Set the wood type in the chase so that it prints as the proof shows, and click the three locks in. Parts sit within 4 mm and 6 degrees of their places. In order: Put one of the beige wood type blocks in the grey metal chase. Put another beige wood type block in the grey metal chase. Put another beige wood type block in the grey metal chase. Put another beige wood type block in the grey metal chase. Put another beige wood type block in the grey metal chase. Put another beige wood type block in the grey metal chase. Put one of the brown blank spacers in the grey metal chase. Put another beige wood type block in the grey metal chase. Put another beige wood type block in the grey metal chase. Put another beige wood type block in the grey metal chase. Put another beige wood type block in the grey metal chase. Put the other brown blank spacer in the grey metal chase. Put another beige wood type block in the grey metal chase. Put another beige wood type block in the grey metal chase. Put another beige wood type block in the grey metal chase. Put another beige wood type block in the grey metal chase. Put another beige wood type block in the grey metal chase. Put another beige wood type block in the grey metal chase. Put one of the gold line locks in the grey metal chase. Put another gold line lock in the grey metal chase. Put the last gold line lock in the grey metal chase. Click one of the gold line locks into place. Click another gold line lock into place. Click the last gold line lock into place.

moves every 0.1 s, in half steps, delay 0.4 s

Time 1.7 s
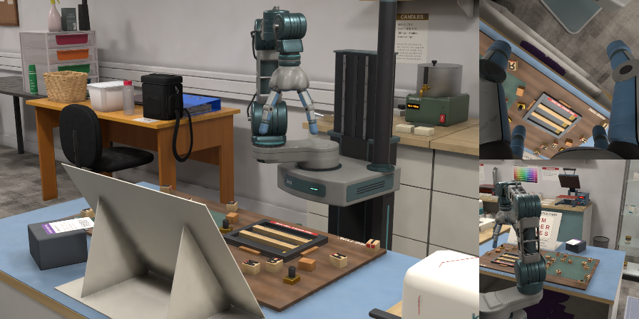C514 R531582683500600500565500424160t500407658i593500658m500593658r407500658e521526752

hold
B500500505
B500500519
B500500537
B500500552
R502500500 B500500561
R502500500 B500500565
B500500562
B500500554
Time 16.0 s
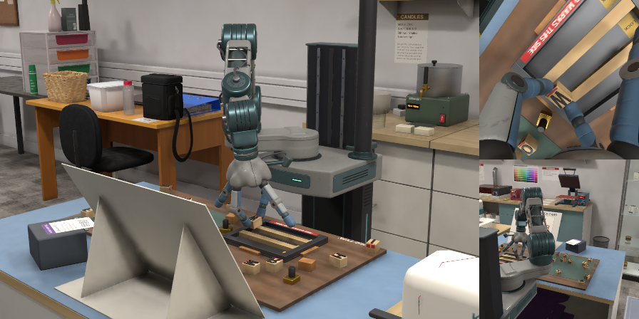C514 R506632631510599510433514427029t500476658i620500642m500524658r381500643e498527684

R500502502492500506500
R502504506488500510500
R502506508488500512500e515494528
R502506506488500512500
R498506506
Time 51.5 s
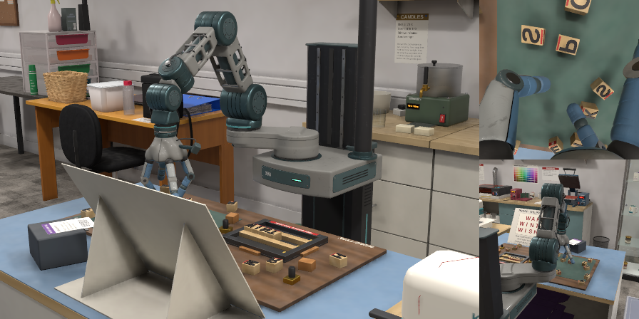C514 R443626671501600499402501478040t500471657i624500638m500530658r376500638e479520718

R425500550500518500500e463520519
R453500531500512502500e480516515
R480500513
hold
hold
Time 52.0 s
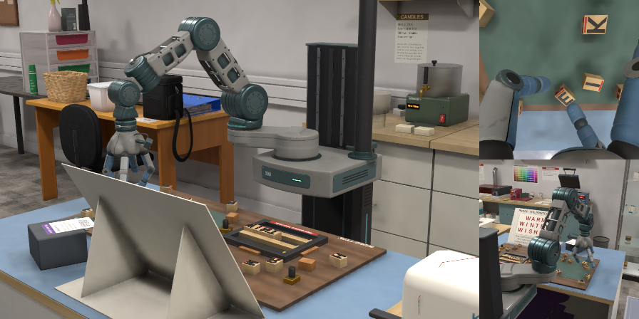C514 R416626689501600500400501500040t500471657i624500638m500530658r376500638e467524725

hold
hold
hold
hold
hold
R500500498
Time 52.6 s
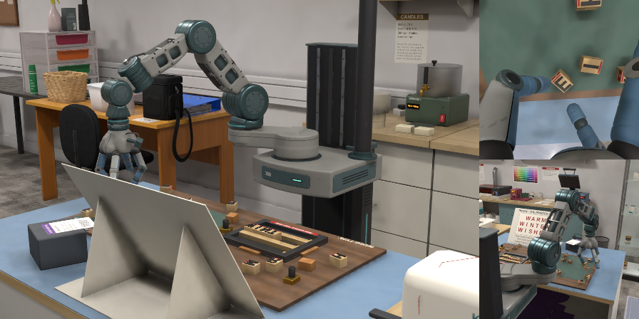C514 R413626691500600500400500502040t500471657i624500638m500530658r376500638e466526726

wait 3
R500504500
R498512498
R498522496500498500500
R496530494
R498534494
R498534496t500504501m500494500
R500526500
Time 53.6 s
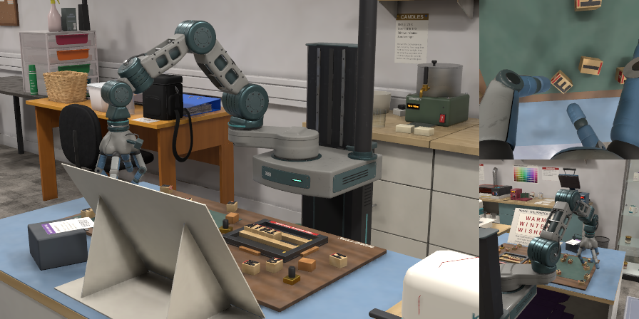C514 R413628691500600500400500502040t500471657i624500638m500530658r376500638e465527725

R500516500t500505500m500494500
Rt500506500m500494500
R500502500t500506500m500494500
Rt500502499m500496498r501500500
Ri498500502r502500502
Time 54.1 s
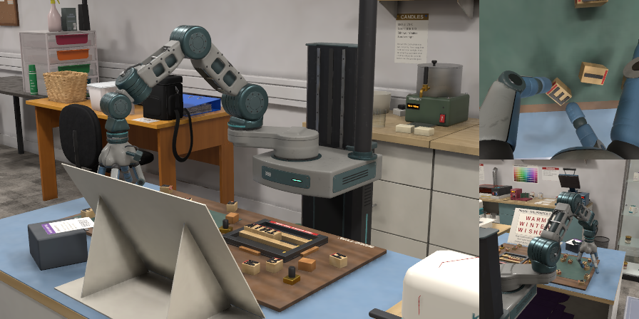C514 R413636690500600500400500501032t500474658i624500638m500525658r376500638e462530722

Ri497500503r504500503
Rr505500505
R500498500
R500490500i498500501r504500503
R500480500r501500501
R502468500i498500501
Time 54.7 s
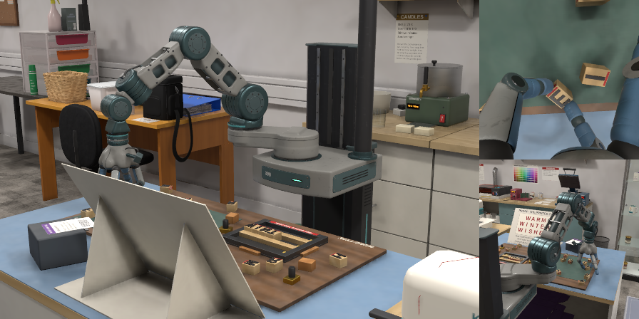C514 R413636690500600500400500501029t500476658i622500640m500523658r379500641e462530722

R504460498i496500503r501500501
R518454486500496498500i497500502r500500499
R539456473502492498500
R567466454502484498500
R592478438502480498500
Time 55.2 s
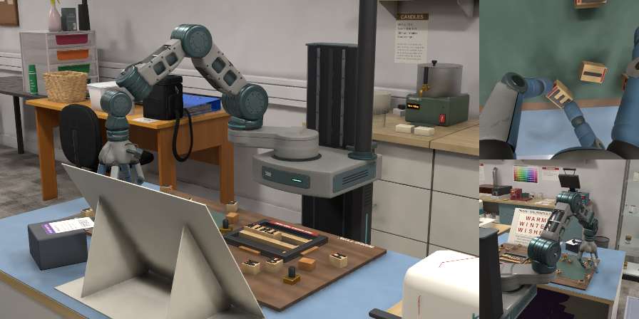C514 R413631690500600500400500501029t500476658i619500642m500523658r382500643e464527724

R604490429504478496500
R608498427504476496500e539492469
R610500425502476494500
R612500427502476494500
R610500425502476494500
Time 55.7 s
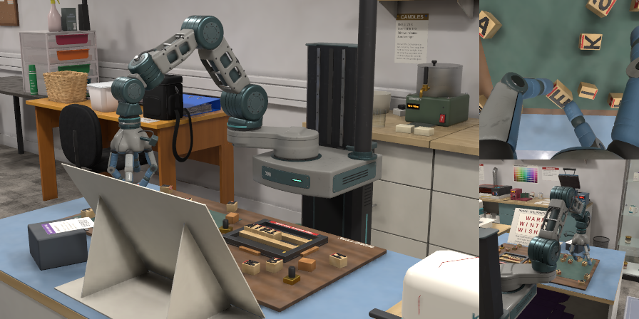C514 R429623679501600501401501489029t500476658i616500644m500523658r382500643e475521719

R610500425502476496500
R610500427502476496500
R610500425502476494500
R610500425500476494500
R610500425500476494500e531516447
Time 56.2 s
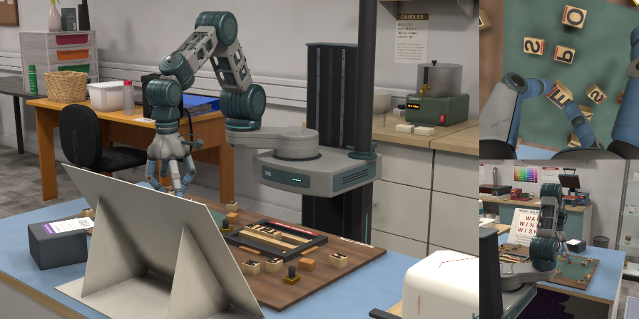C514 R458623659504600504405505468029t500476658i616500644m500523658r382500643e485519709

R610500427500478494500e532520443
R610500425500478494500
R610500425500476494500
R608502427500476494500
R602508431500478494500
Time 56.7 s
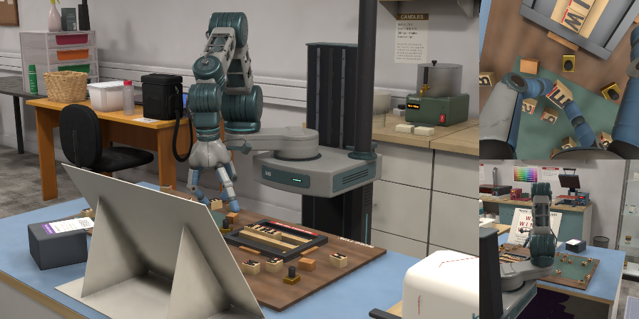C514 R487623639507600507415509448029t500476658i616500644m500523658r382500643e493522694

R594518435500480496500
R571524452498484496500
R545526471498490496500
R518516488
hold
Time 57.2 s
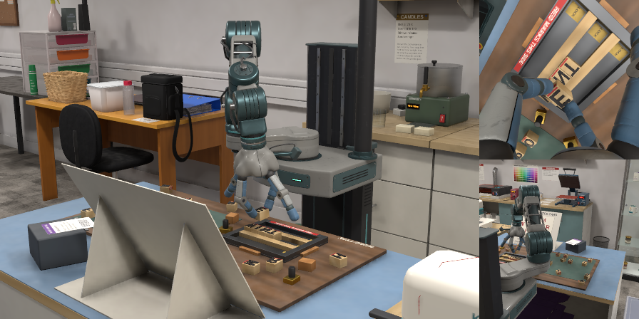C514 R515624620510599510428514432029t500476658i616500644m500523658r382500643e504527675

hold
hold
hold
R500512500
R498522500500498502500
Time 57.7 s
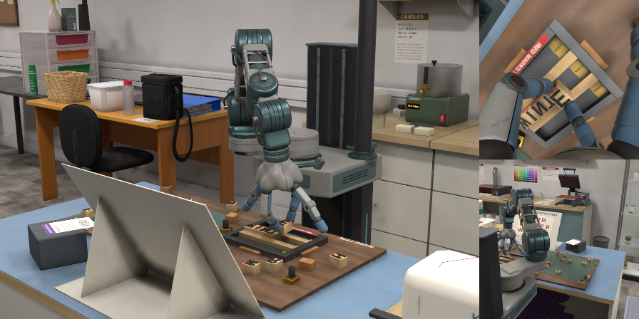C514 R524628614511599510433515428029t500476658i616500644m500523658r382500643e507530671

R498524500
R498518500
R498510502
R496506502
R496504500498500500500
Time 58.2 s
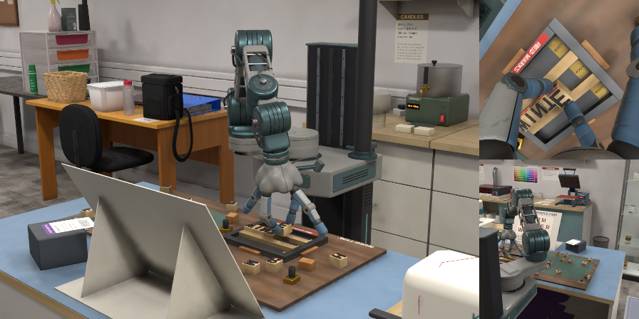C514 R523631614510599510433514427029t500476658i616500644m500523658r382500643e507531669

R496502500496500502500
R500502502492500506500
R502504506490500512500
R500506508488500514500
R500506506488500512500
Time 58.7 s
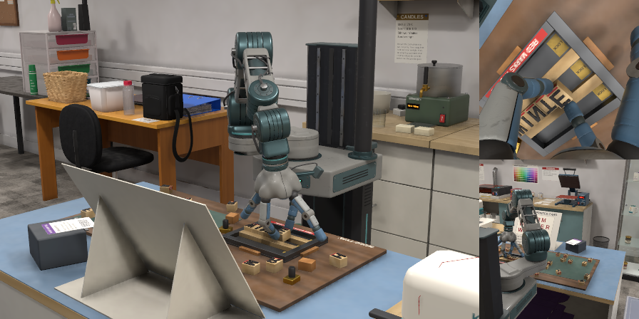C514 R523633614510599509433514427029t500475658i616500644m500523657r382500643e507531670

R498506506
R498506504
hold
hold
Rm500498499r499500499
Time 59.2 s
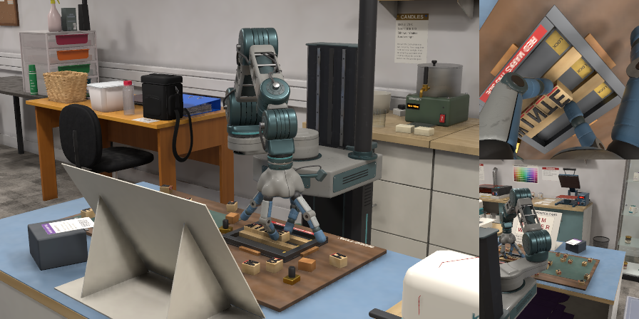C514 R523635616501600500433501426029t500475658i616500644m500523657r382500643e511529674

R500504502t500501500m500499500r499500500
Rt500499500m500501500
R498502500t500496500m500503500
R498498500t500495500m500504500
R500492500m500504500
R502484500i501500499
R500478498t500499500i505500497m500503500r497500497
R498470488t500499500i506500496r496500496
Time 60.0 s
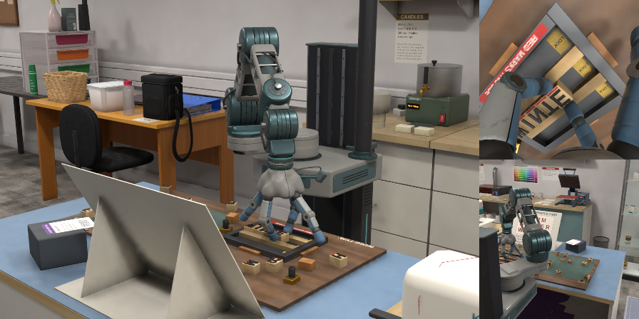C514 R522635616501600500432500426034t500473658i616500644m500525657r381500643e510529674

R495464472500498500500r496500496
R491470446500496500500i503500497r497500497e499516472
R488482422500494500500i502500498e501530448
R485494406500494502500e506542432
R485498400500492502500
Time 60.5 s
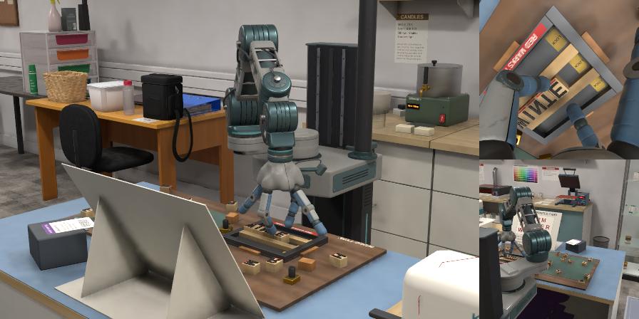C514 R522628613501600500433500426040t500470658i622500640m500529657r378500640e510527675

R485500402500492500500
R486502410498494500500
R490502434498496502500
R495500458
R496500482
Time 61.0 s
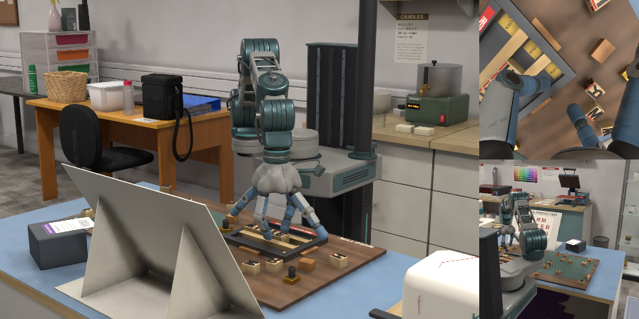C514 R518626590501600501438501422041t500470658i623500639m500530657r376500638e511538657

R498500494498500500500
hold
hold
hold
hold
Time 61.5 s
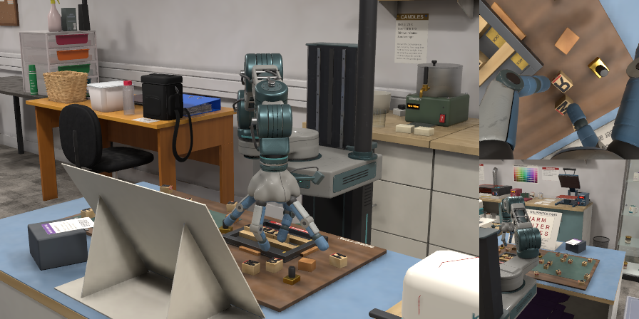C514 R516626579500600500439500421041t500470658i623500639m500530657r376500638e513544649

R500506500
R500512498
R500524496
R500532494500498500500
R502536494
R502534496t500505500m500495500
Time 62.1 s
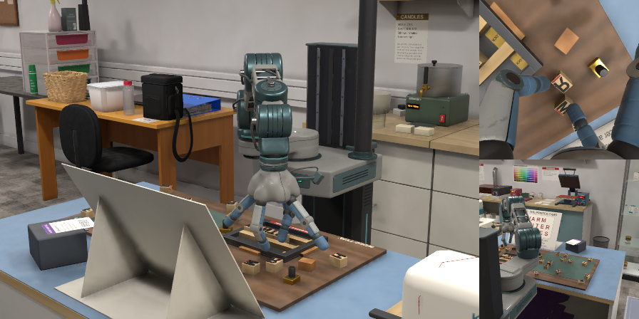C514 R516627579500600500439500420041t500470658i623500639m500530657r376500638e513544649

R500526500
R498518502t500505500m500495500
R498508500t500506500m500495500
Rt500505500m500495500
Rt500502499m500498499
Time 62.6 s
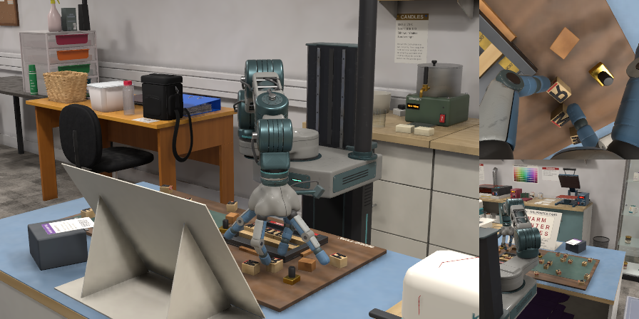C514 R517635578500600500440500420036t500472658i623500639m500528657r376500638e513548647

Ri497500502m500497498r503500503
Ri495500504r505500504
Ri495500504m500496498r506500505
R500498500m500497499
R500492500
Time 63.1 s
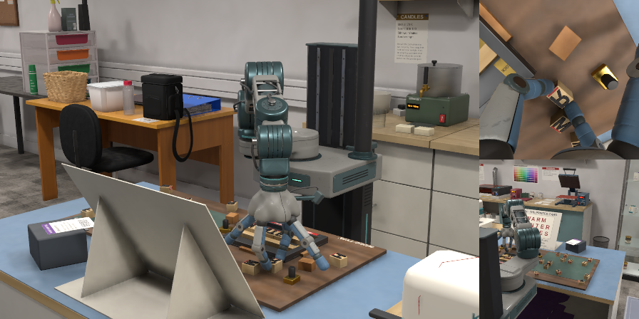C514 R516637578500600500440500420029t500477658i623500639m500525658r376500638e513549646

R500482500t500502499i498500502r502500502
R500470502
R502460504
R507456520502502498500
R515458540504504496500i499500501r499500499
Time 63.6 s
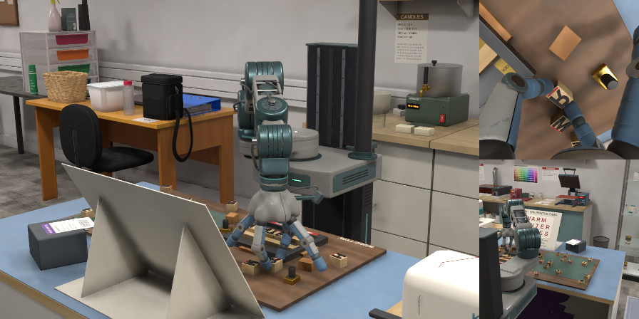C514 R516636578500600500440500420029t500476658i618500643m500524657r382500643e513548647

R524468573506506494500e487462552
R533480597508508490500e482454568
R537496611510510488500r501500501
R537508605512510490500
R528518581510506492500
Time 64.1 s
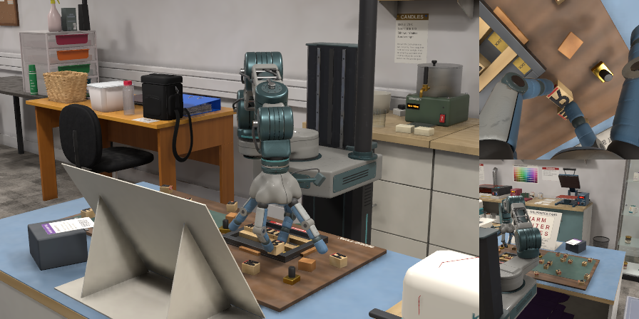C514 R519626584502600501438502421029t500476657i617500644m500524657r383500644e512540654

R519520553506504494500r498500498
R507514524
R504506506
hold
R500500500
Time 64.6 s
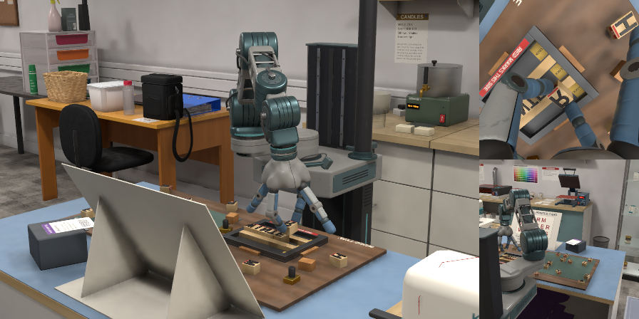C514 R527627609509599508433512426029t500476657i616500645m500524657r384500645e510531668

R500500500
R500510500
R500520502498500502500
R498522502
R498518502
